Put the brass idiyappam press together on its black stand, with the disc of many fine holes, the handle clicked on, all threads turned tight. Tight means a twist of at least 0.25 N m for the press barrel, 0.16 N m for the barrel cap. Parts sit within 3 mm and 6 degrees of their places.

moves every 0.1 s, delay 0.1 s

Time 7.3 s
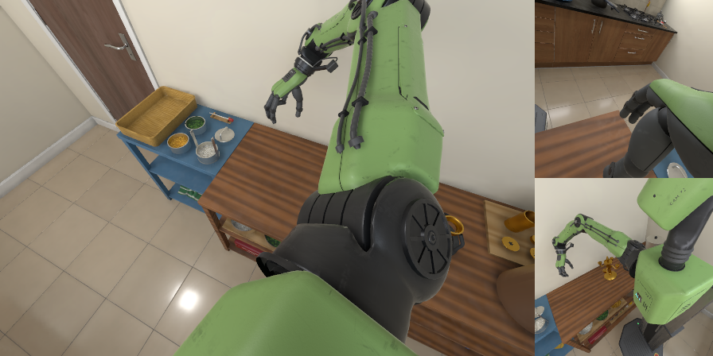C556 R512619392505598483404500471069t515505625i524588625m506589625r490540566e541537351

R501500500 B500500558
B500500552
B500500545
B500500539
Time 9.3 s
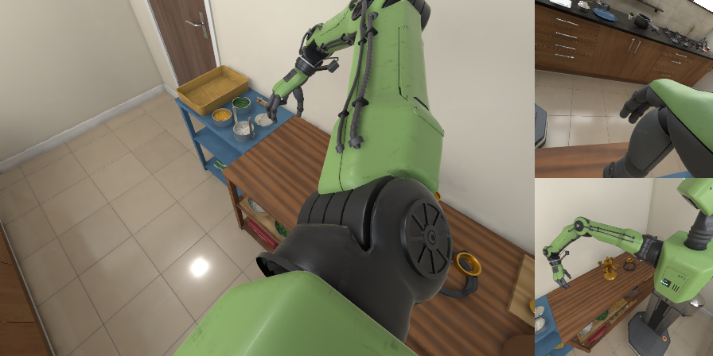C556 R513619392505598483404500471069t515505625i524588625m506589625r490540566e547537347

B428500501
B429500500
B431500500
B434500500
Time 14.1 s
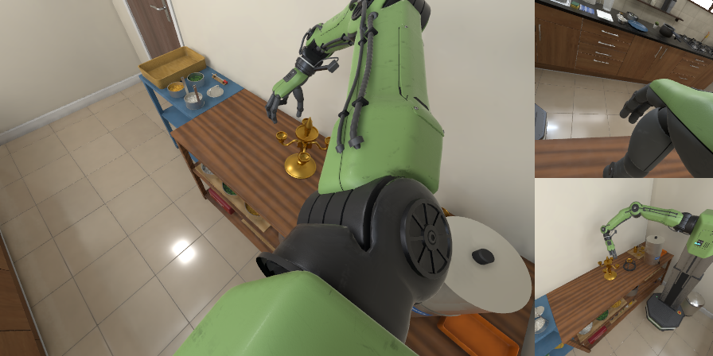C556 R513619392505599483404500471069t515505625i524588625m506589625r490540566e544537350

hold
hold
hold
hold
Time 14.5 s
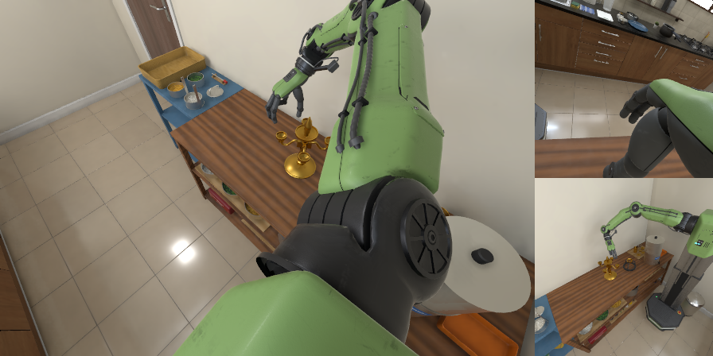C556 R513619392505599483404500471069t515505625i524588625m506589625r490540566e544537350

hold
hold
hold
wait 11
B506500497
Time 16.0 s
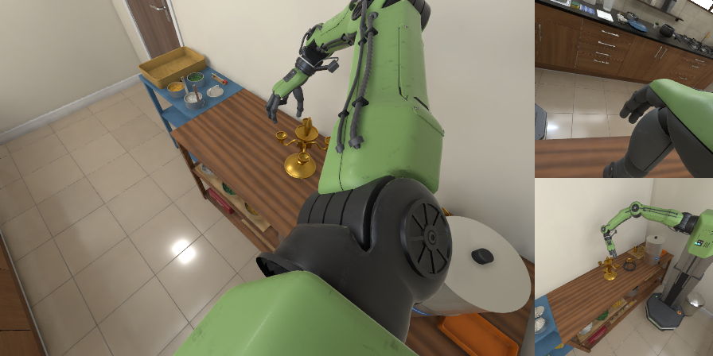C556 R513619392505599484404500471069t515505625i524588625m506589625r490540566e544537350

B517500491
B529500484
B540499478
R497502503 B549499473
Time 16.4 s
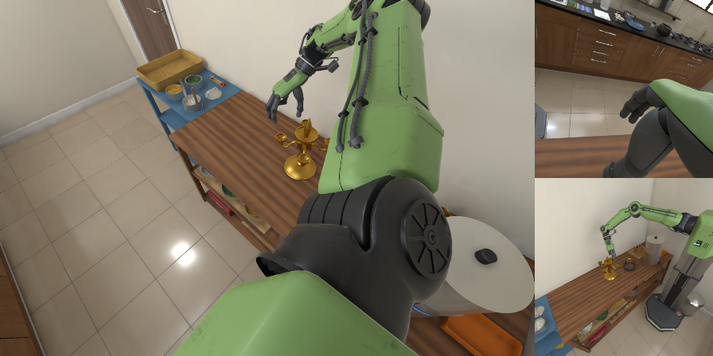C556 R513619393505599484404500471069t515505625i524588625m506589625r490540566e542537352

B557498470
B563498467
B566498465
B567498466
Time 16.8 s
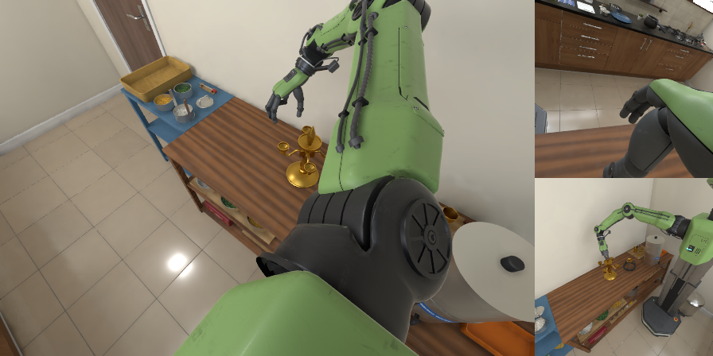C556 R513619392505599484404500471069t515505625i524588625m506589625r490540566e543537352

B566498466
B563498467
B556498470
B548499475
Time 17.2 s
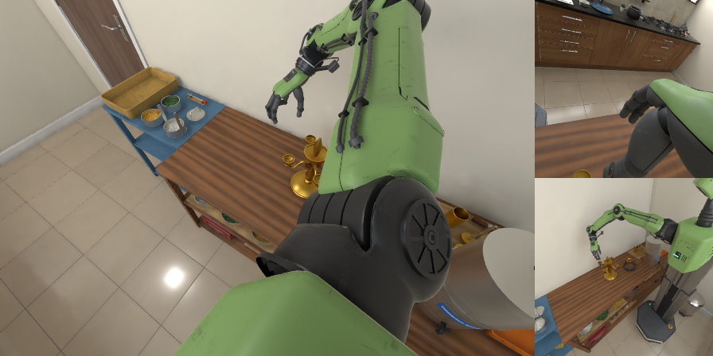C556 R513619392505598483404500471069t515505625i524588625m506589625r490540566e544537351

B539499480
B528499485
B516499491
B506500497
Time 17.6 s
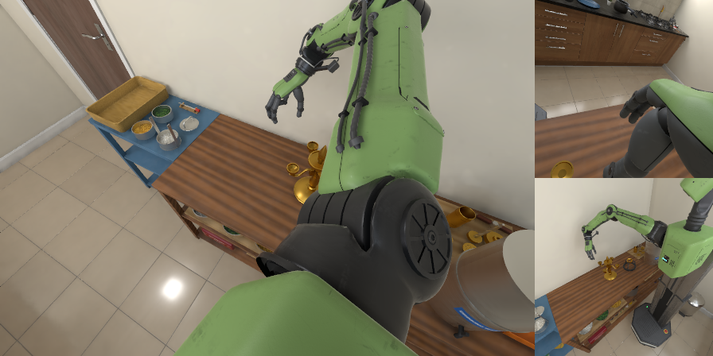C556 R513620392505598483404500471069t515505625i524588625m506589625r490540566e545537349

B500500492
R501498498 B499500479
R501499499 B500500465
B500500453
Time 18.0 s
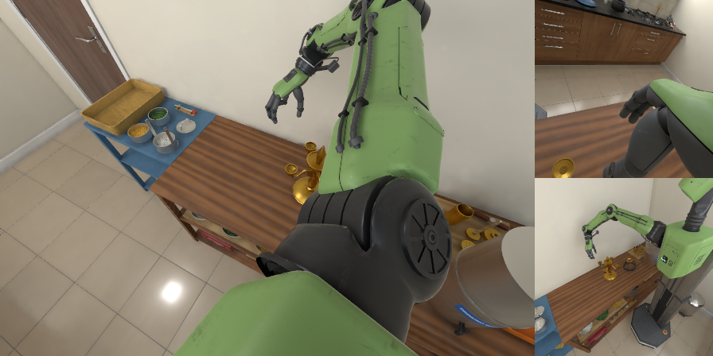C556 R513619392505598483404500471069t515505625i524588625m506589625r490540566e546537350

R501501501 B500500444
R502500500 B500500435
B500500429
B500500425
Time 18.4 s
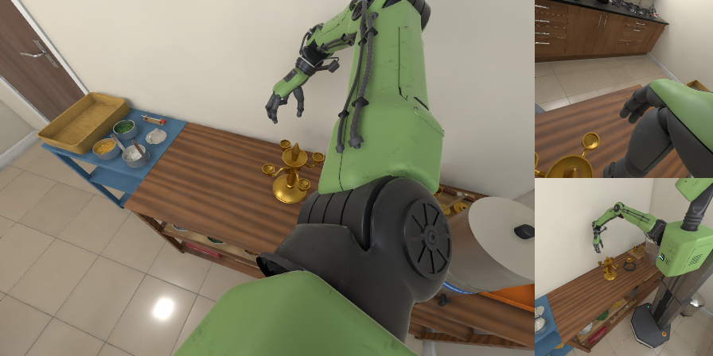C556 R513619392505598483404500471069t515505625i524588625m506589625r490540566e544537350

B500500422
R500500500 B500500421
B500500423
B500500427
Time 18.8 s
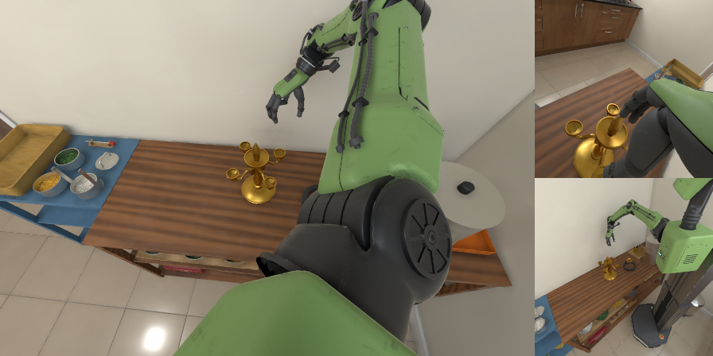C556 R514619392505598483404500471069t515505625i524588625m506589625r490540566e548537349

B500500432
B500500440
B500500449
R498500500 B500500460
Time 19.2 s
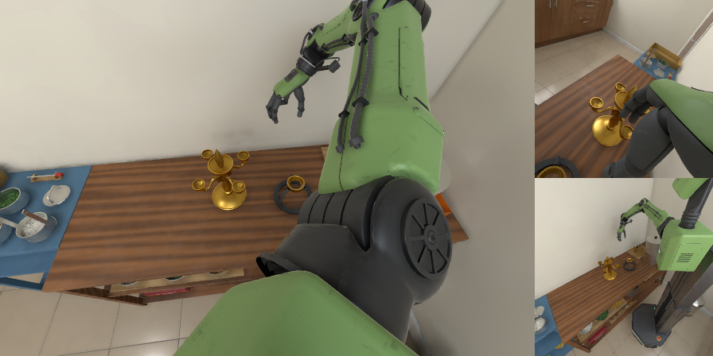C556 R514619392505599483404500471069t515505625i524588625m506589625r490540566e546537349

R497500500 B500500472
B500500485
R497499500
hold
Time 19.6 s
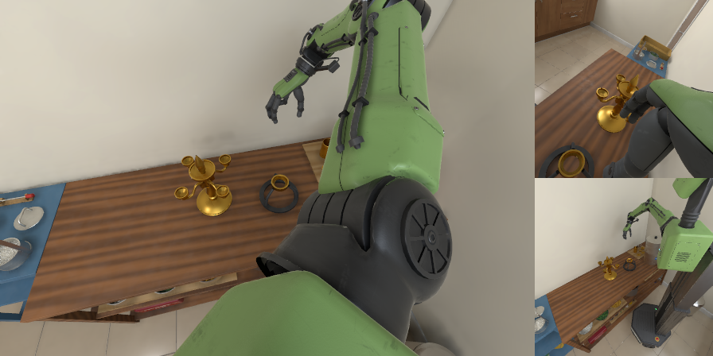C556 R513619392505599484404500471069t515505625i524588625m506589625r490540566e544537350

hold
hold
hold
hold
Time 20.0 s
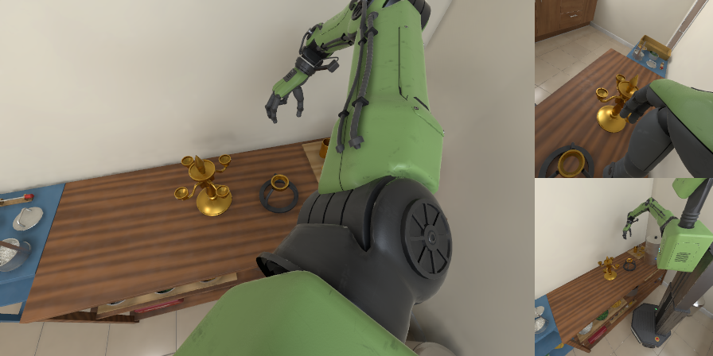C556 R513619392505599484404500471069t515505625i524588625m506589625r490540566e544537350

Rt500498500i499503500m500496499
Rt500494500i497508500m499482492
Rt500488500i494513500m499461473
Rt500486498i493513498m500462459
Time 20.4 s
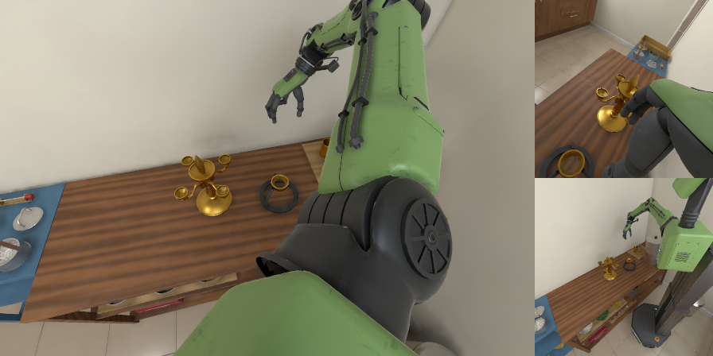C556 R513619392505599484404500471069t515501625i521594626m505576620r490540566e544537350

Rt501490498i495508498m501477464
Rm501493480
Rm501497492
Rt500499500m500499494
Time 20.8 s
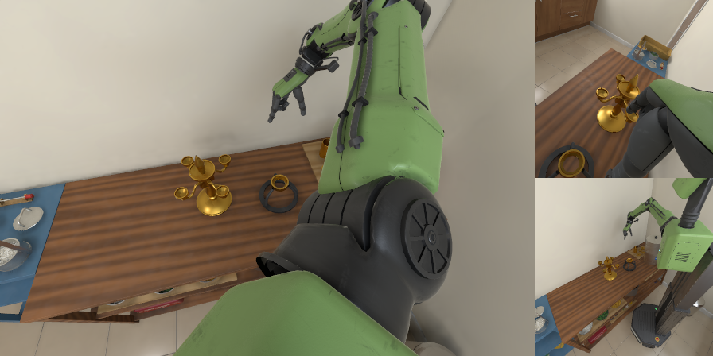C556 R513619392505599484404500471070t516489623i515605624m506544579r490540566e544537350

Rm500500496
hold
Rt500506502i500498501
R504502504501505501500t500516501i500490501
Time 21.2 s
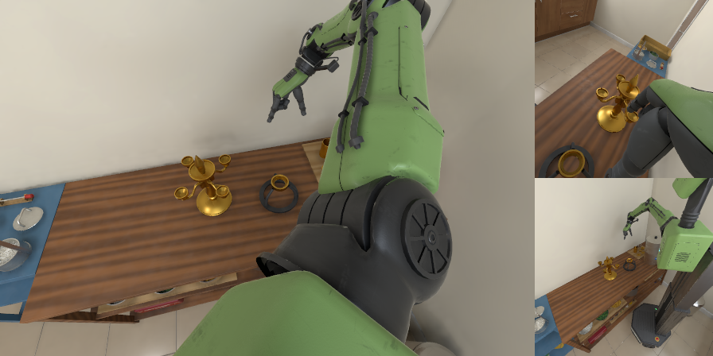C556 R513619392505599484404500471070t515489623i515605624m506543575r490540566e544537350

R508504510503511502500i500489501
R515508517505518504500t500510499i500487500
R520510525507525506500t500505500i500490501m500500499r500500499
R523513530508531507500t500502500i500497500r499500500
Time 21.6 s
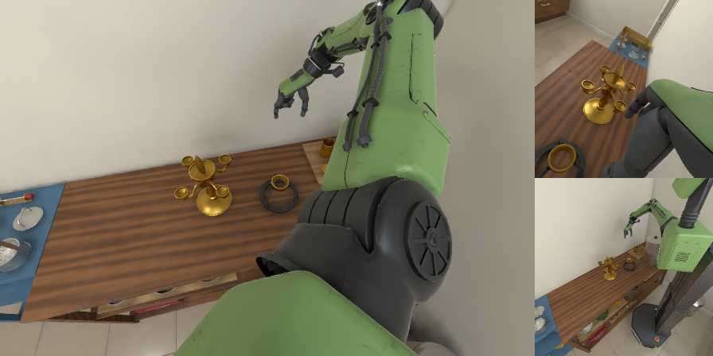C556 R518622400496599490400496496047t515505624i516589625m506543574r490540566e553541347

R523513532508534508500i500499500r499500500
R522513533507534508500r500500501
R522512533507534508500m500500501r501500500
R522511533506535509500
